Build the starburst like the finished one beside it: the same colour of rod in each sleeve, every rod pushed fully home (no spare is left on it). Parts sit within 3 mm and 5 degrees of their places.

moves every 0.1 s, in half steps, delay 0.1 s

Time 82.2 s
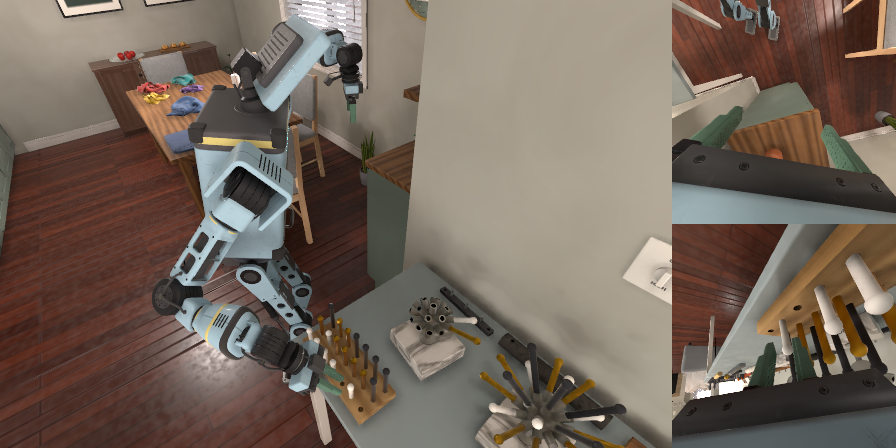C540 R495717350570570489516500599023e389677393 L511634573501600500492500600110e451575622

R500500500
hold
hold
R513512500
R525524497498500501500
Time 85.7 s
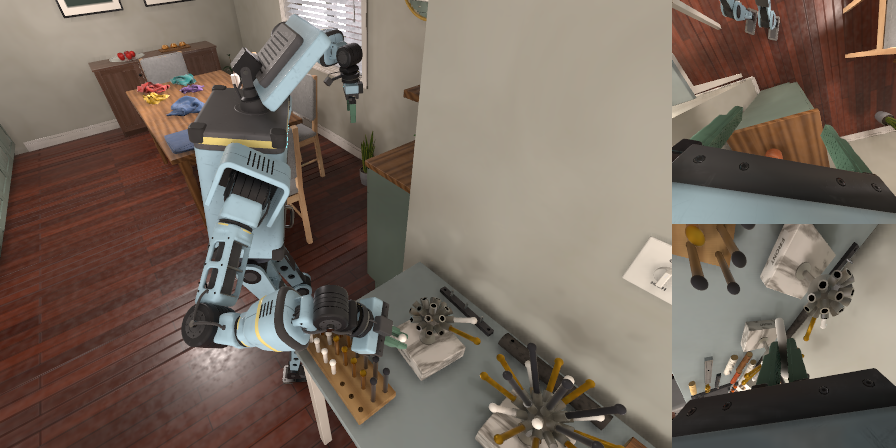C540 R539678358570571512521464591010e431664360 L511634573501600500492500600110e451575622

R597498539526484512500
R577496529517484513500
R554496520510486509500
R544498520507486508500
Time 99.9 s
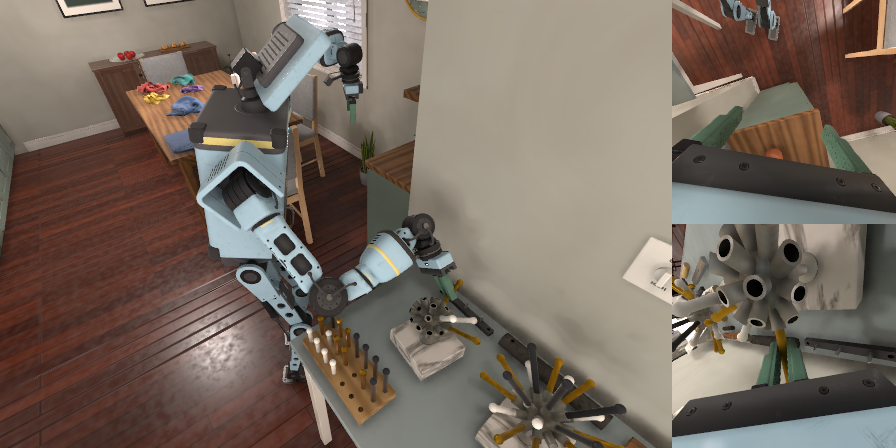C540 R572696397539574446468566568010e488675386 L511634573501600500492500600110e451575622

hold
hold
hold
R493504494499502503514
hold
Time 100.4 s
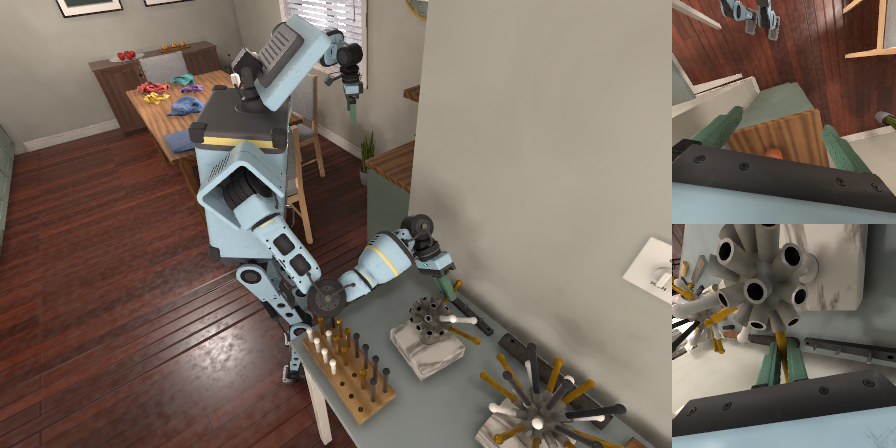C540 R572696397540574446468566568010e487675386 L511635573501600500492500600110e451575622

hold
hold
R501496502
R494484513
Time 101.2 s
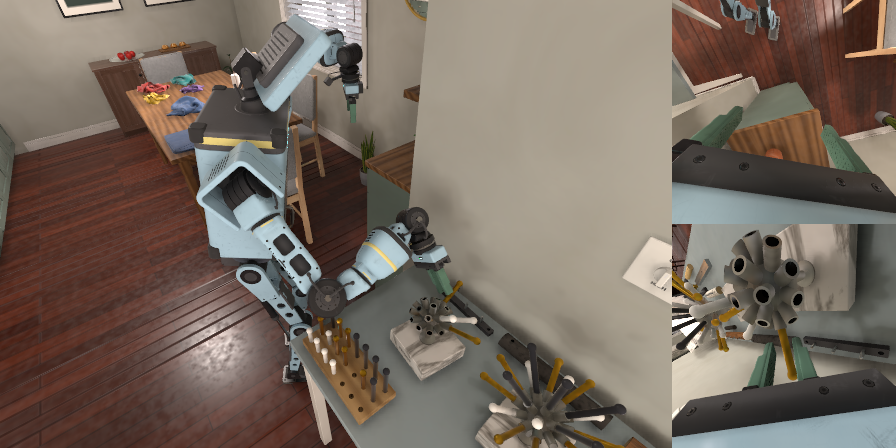C540 R567691400540574447469566568024e487675386 L511634573501600500492500600110e451575622

R445476484517492477500
R438484470521492477500
R436488460522494479500e397466416
R440490458520496484500e398450418
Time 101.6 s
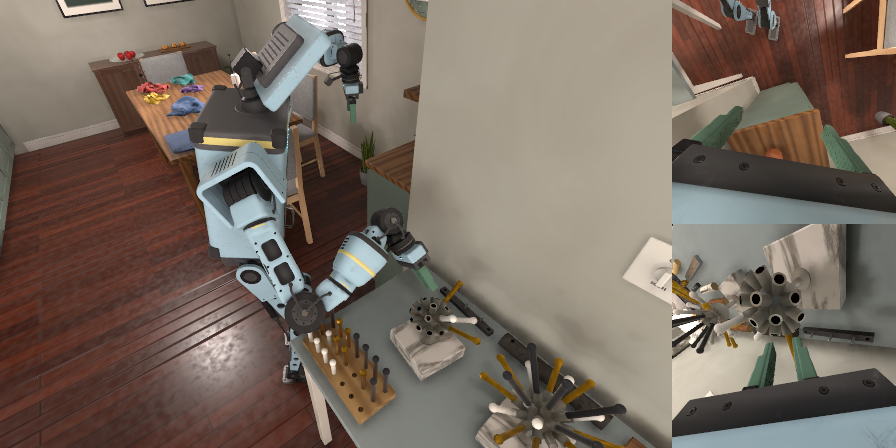C540 R554685397556573460476560576024e467672369 L511634573501600500492500600110e451575622

R445494461519496489500e403454438
R451498465518496491500e405480467
R453500464516498492500e402514495
R448500457518500491500e394538520
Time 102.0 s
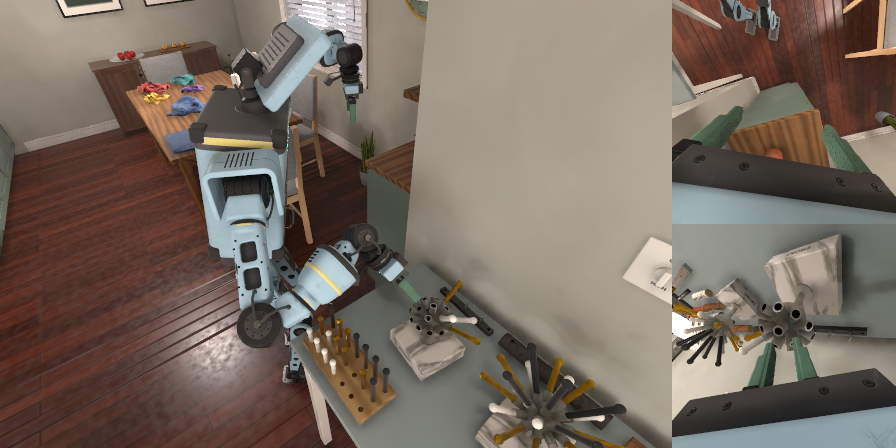C540 R544683390563572472477552582024e451667361 L511635573501600500492500600110e451575622

R442506451521500492500e388540531
R435512445521500492500
R428516437523502494500
R419522432528504494500e382510550
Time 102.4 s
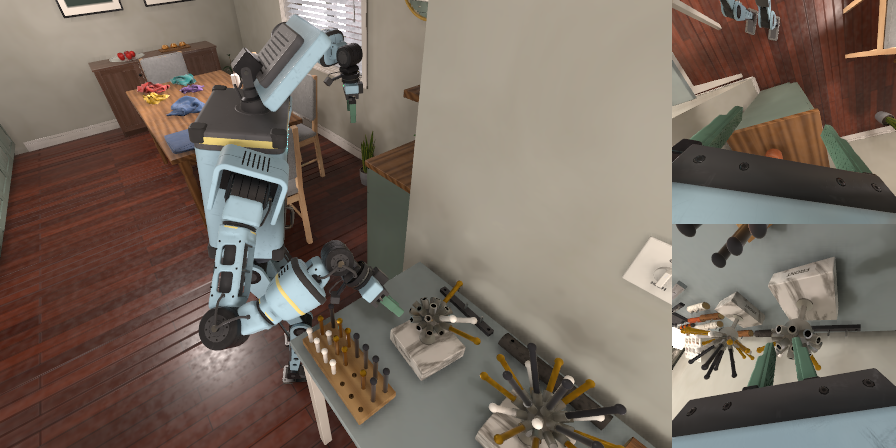C540 R532684380568572484479540589024e426674367 L511635573501600500492500600110e451575622

R419530432530504493500e388498550
R421540435528506496500e406498552
R427552441527508499500
R436562447527508499500
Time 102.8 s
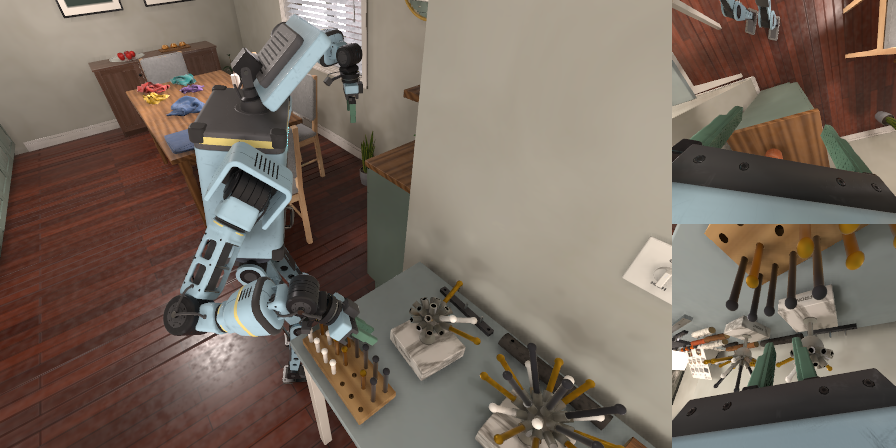C540 R514691366570571497483520596024e402675377 L511634573501600500492500600110e451575622

R445576454525508499500
R462580465520506501500
R484576478511504502500
R502560489504502500500
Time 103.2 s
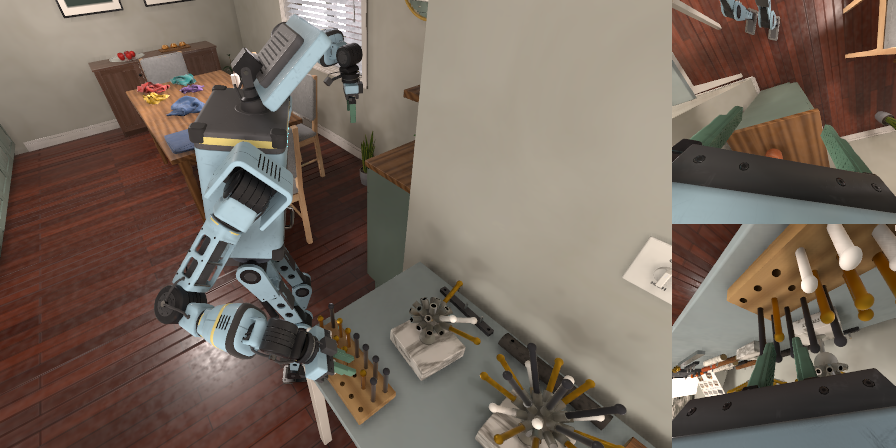C540 R502707355570571507488502599024e394676386 L511634573501600500492500600110e451575622

R510540498
R509522501
R504510500
hold
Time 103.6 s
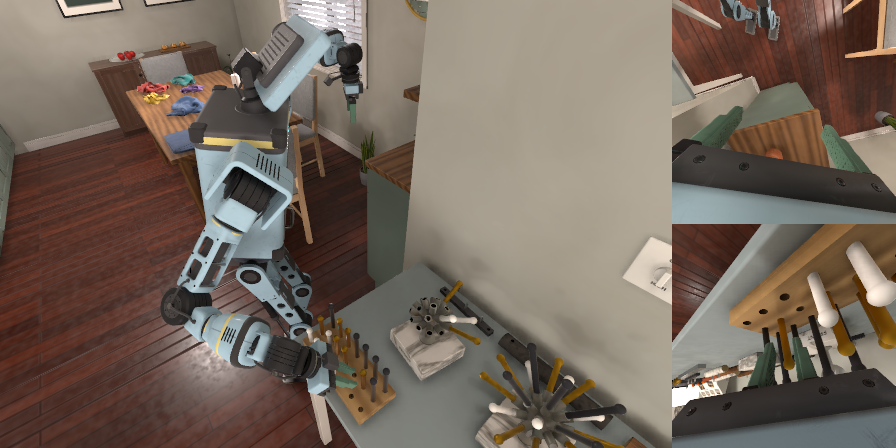C540 R503716354570571508489500599024e397679387 L511634573501600500492500600110e451575622

hold
hold
hold
R511512502
R522524502498500501500
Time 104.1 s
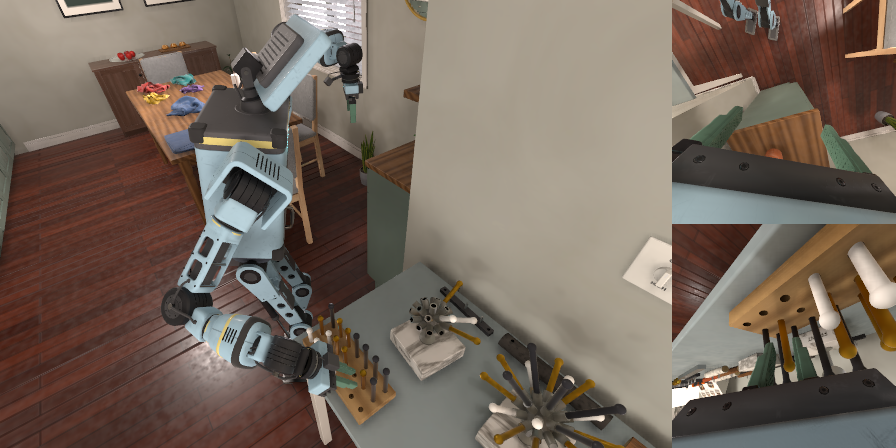C540 R504717354570571508489500599024e397679387 L511634573501600500492500600110e451575622

R530528502
R529528502
R522522502
R513514501
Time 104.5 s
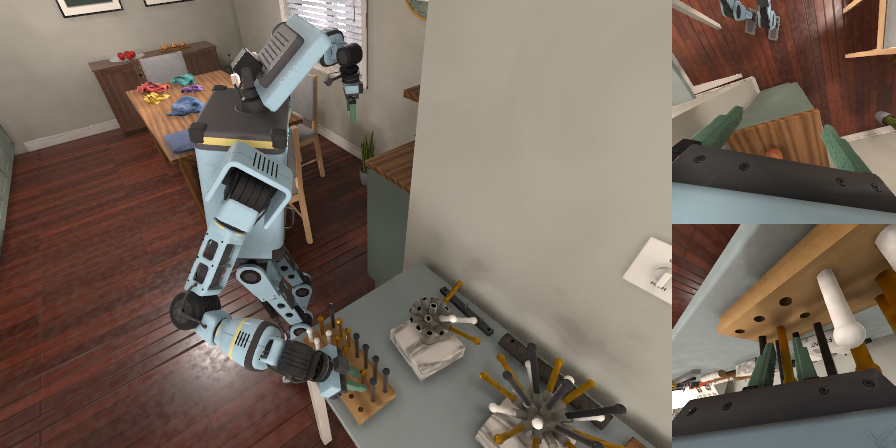C540 R510723355570571507489501599024e402682386 L511634573501600500492500600110e451575622

R507506502
hold
hold
R500500500500500500476
hold
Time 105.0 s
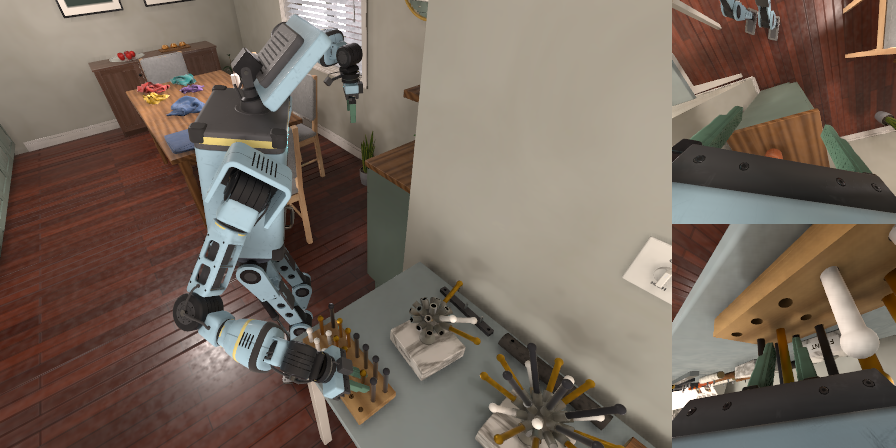C540 R511724355570571507489501599024e403683386 L511634573501600500492500600110e451575622

hold
hold
hold
hold
R500482500
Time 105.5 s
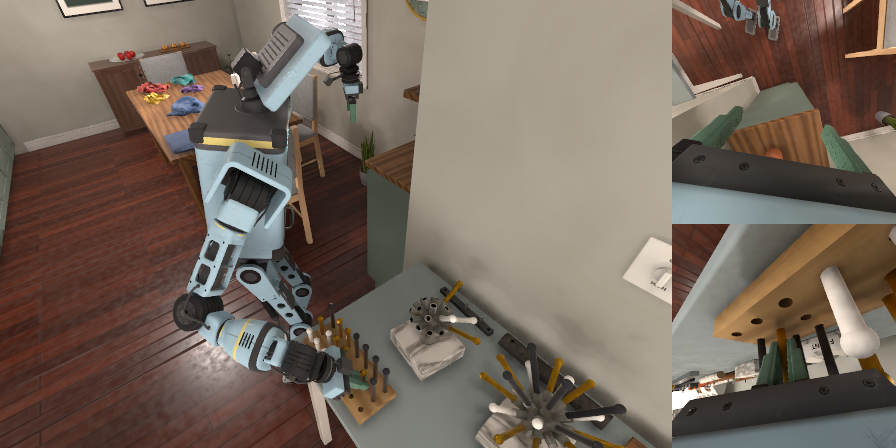C540 R511724355570571507489501599010e403683386 L511634573501600500492500600110e451575622

R498464501
R498454501501502502500
R496450501503504503500
R488438507507510506500
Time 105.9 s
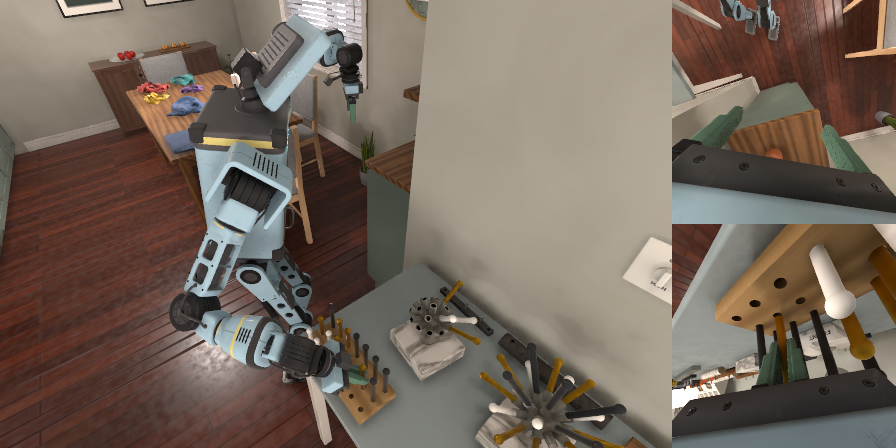C540 R511716355570572507490500600010e402681384 L511634573501600500492500600110e451575622

R480426514512514509500
R479418518517516511500e494482485
R485418518524518513500
R502428516528518513500
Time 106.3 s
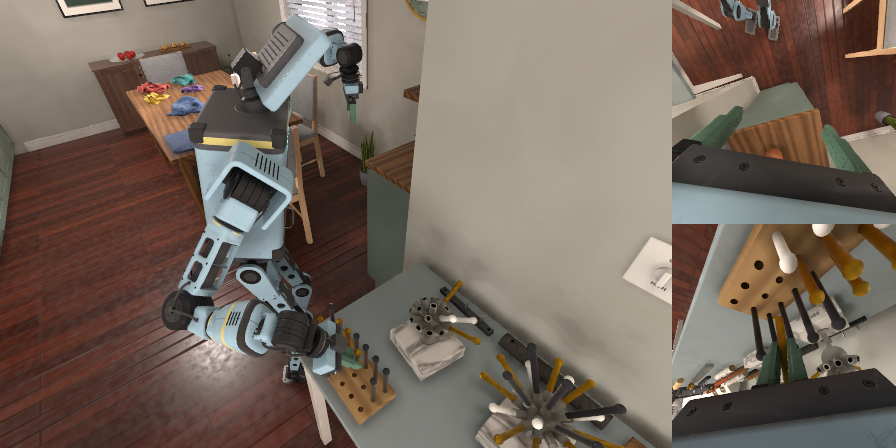C540 R507700358565576506502490600010e400677381 L511634573501600500492500600110e451575622

R518444515530518512500
R533460509532516512500
R544468503534514511500
R556478501533510509500
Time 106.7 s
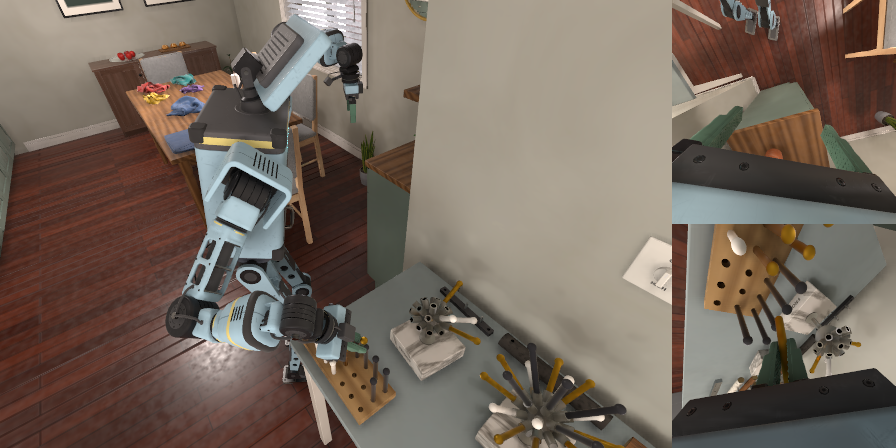C540 R511689361559579516517468593010e408673373 L511634573501600500492500600110e451575622

R563486498533510509500
R569492496533508509500
R577498495535508508500
R583504493534508507500
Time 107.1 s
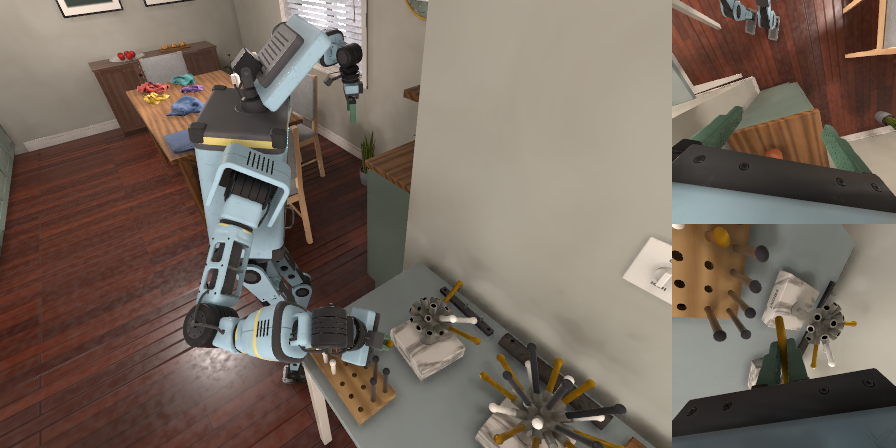C540 R528686360554577535527445579010e427668362 L511634573501600500492500600110e451575622

R586506490535506508500
R584508490531504508500
R580510492528504507500
R574512492528504507500
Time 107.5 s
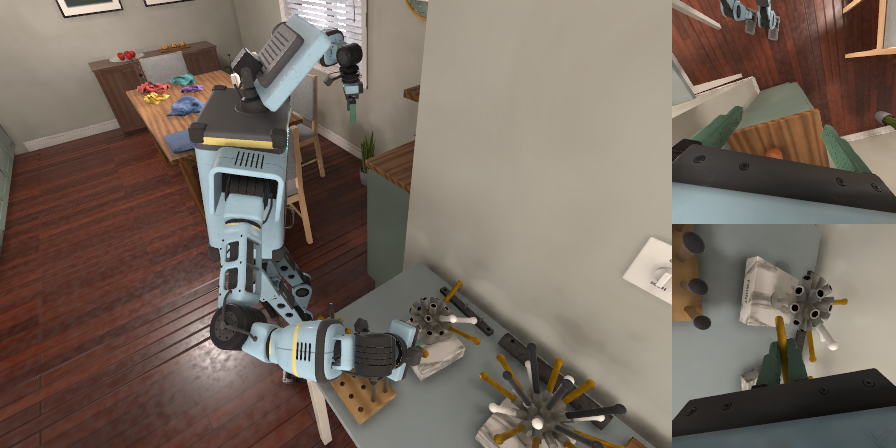C540 R544688358551571549534431564010e442663358 L511634573501600500492500600110e451575622

R564512494524502506500e577478501
R558514496521502505500
R552512498519502506500
R550512503521502505500
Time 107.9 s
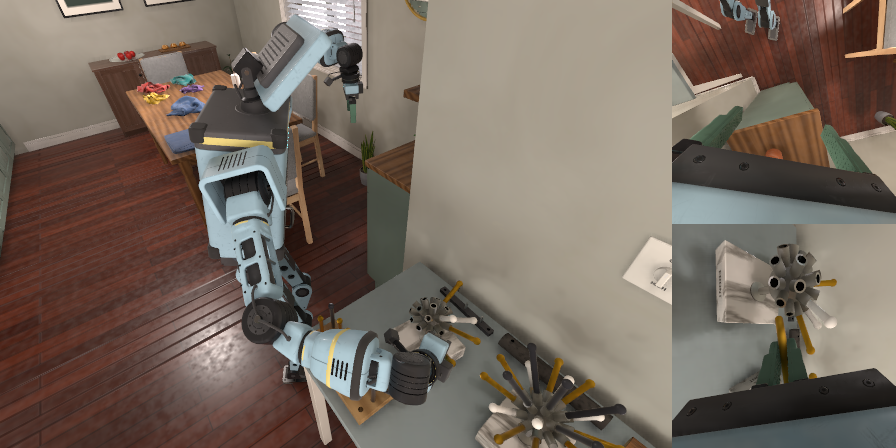C540 R559691356549562562539422548010e465659360 L511634573501600500492500600110e451575622

R536508506517500505500
R518506508510500503500
R507502506504500500500
R501502502503500501500
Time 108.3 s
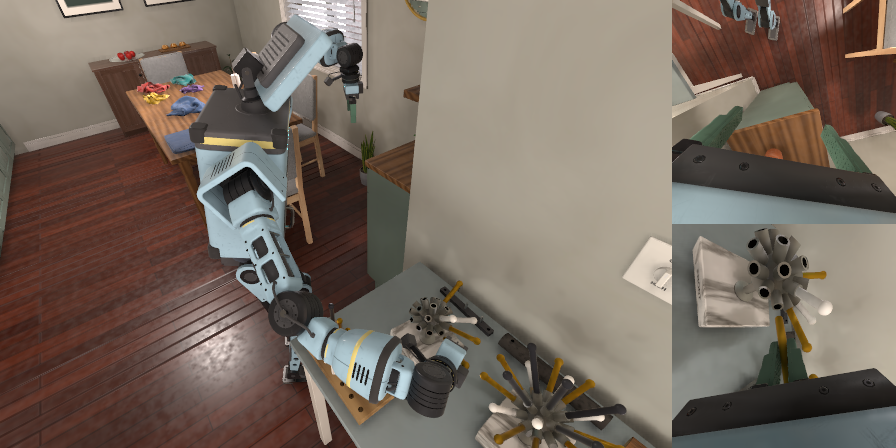C540 R564692357547558566541419541010e473659364 L511634573501600500492500600110e451575622

hold
hold
hold
hold
R499502509497500499500
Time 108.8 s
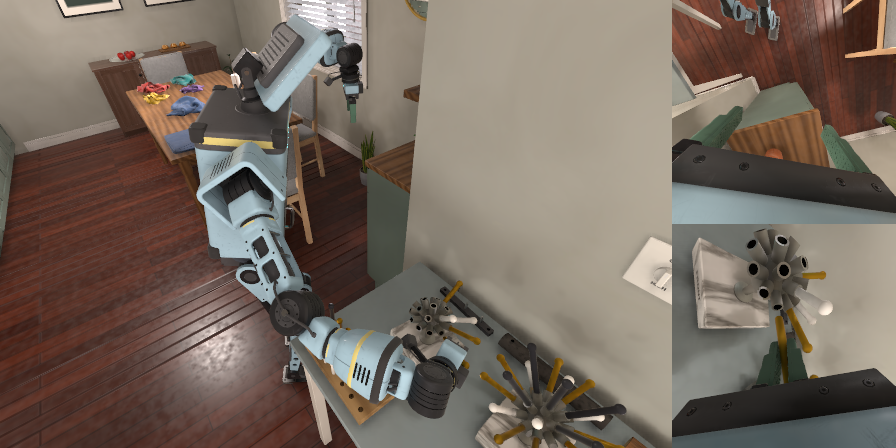C540 R564692358547557567542419540010e474659364 L511634573501600500492500600110e451575622

R498504518
R498504518
R497504514
R496504512
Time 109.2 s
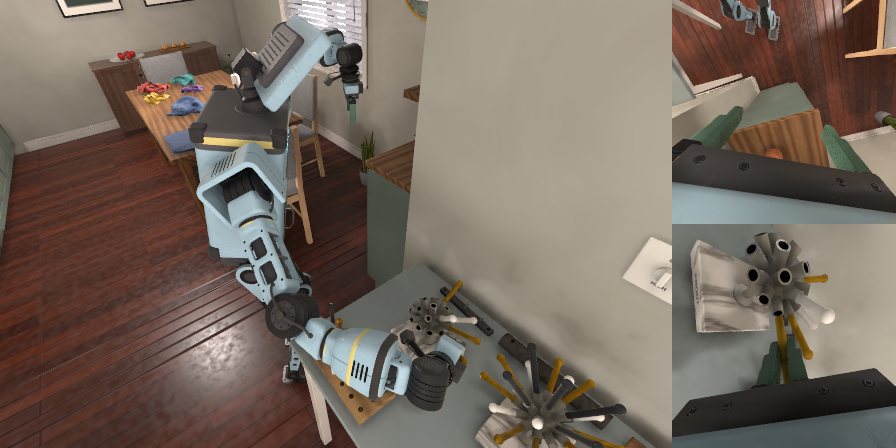C540 R563693361547558566541419542010e471661364 L511634573501600500492500600110e451575622

R498504511
R498504511
R497506510
R498504507
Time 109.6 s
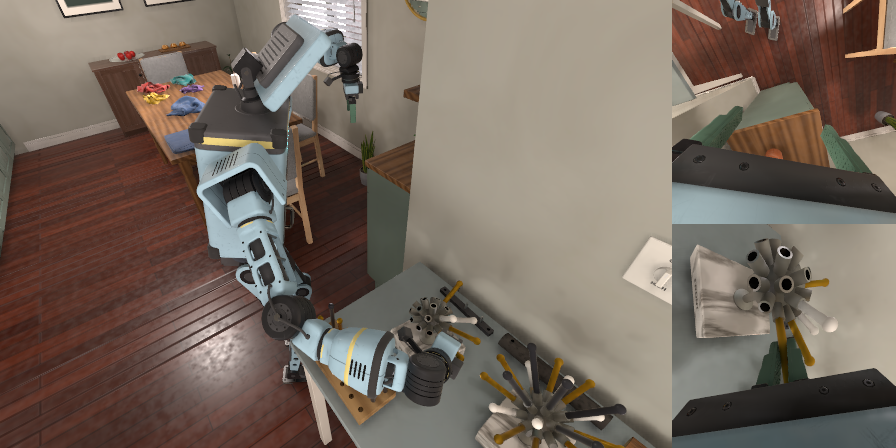C540 R563694363547558566541419541010e469662363 L511634573501600500492500600110e451575622

R499502503498500501500
hold
hold
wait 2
R499504509
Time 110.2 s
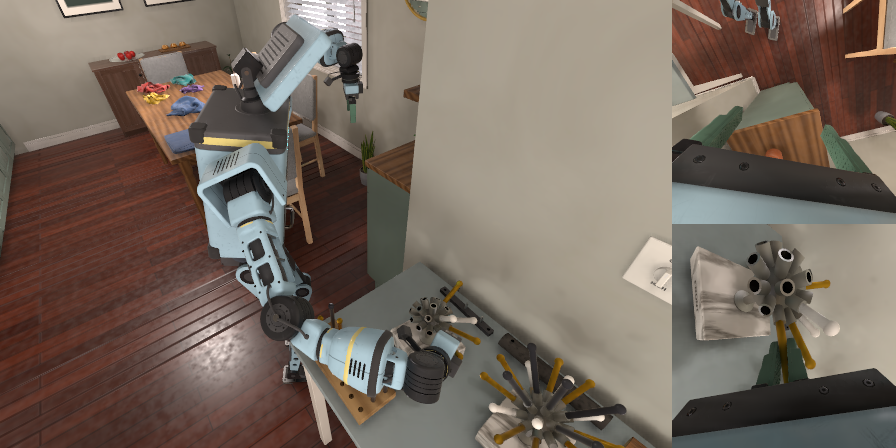C540 R562694364547558566541419542010e468662363 L511634573501600500492500600110e451575622

R497506516
R496508518
R497508516
R498506511
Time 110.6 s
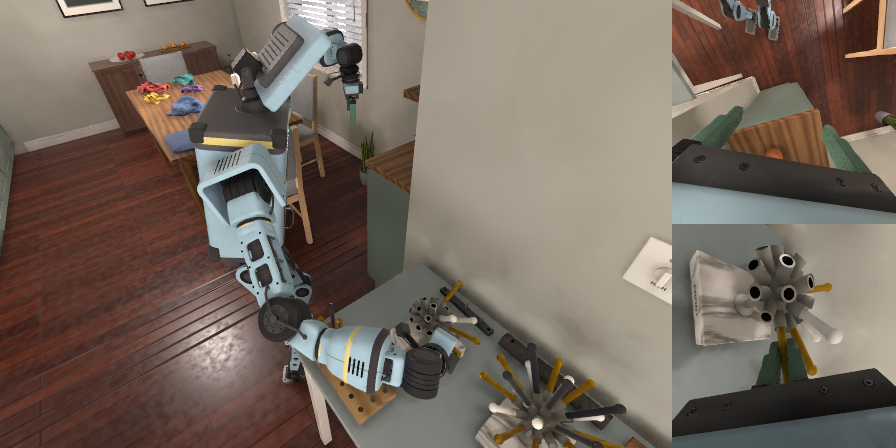C540 R562695367547559566541419542010e466664363 L511634573501600500492500600110e451575622

R498504507
hold
hold
R498504507500498500514
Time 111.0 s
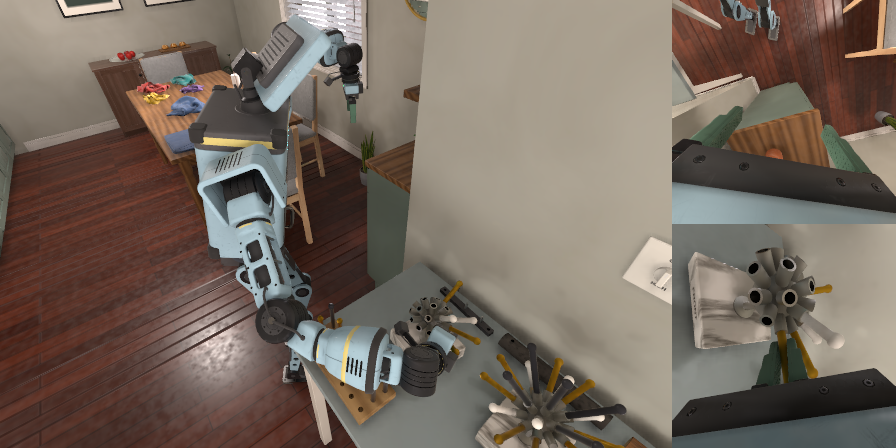C540 R562695367548558566541419542010e465664363 L511634573501600500492500600110e451575622

hold
hold
hold
R499498496
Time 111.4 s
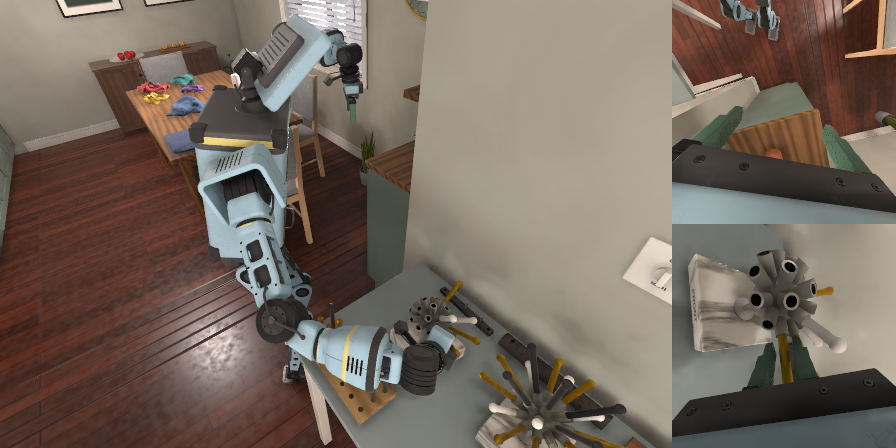C540 R561696369547558566541419542024e465665363 L511634573501600500492500600110e451575622

R490488484
R481476473
R472468464496498501500
R463470463492498501500
